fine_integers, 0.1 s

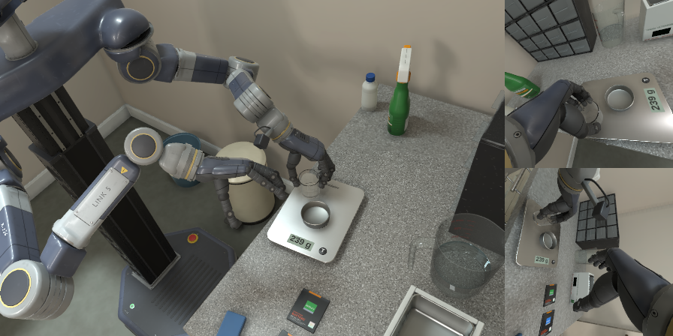R 551 56 1116, 61 -17 -77, 43 89 14, 90, tips 15 -5 125, 21 99 126, 3 99 125, -12 99 122, -27 96 107. L 540 249 973, 13 -22 -97, -86 -51 0, 45, tips 16 -15 125, 21 -74 126, 4 -77 125, -12 -69 122, -28 -70 109. Camera 919 -249 1767, -50 44 -75, 78 60 -17
55098,5586,111600,5965,23768,-271,8969,1478,-542,12452,2141,9927,12565,347,9927,12512,-1246,9917,12196,-2717,9567,10663,53989,24881,97269,25967,-14852,3363,4496,1577,-1547,12485,2141,-7430,12589,396,-7655,12549,-1233,-6904,12167,-2794,-7040,10904

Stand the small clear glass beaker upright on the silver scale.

55087,5600,111616,5963,23768,-277,8924,1498,-508,12443,2138,9936,12558,351,9945,12511,-1240,9915,12190,-2797,9845,10533,54014,24852,97182,25987,-14823,3364,5059,1577,-1247,12485,2141,-7830,12589,396,-8055,12549,-1233,-7303,12167,-2794,-7440,10904
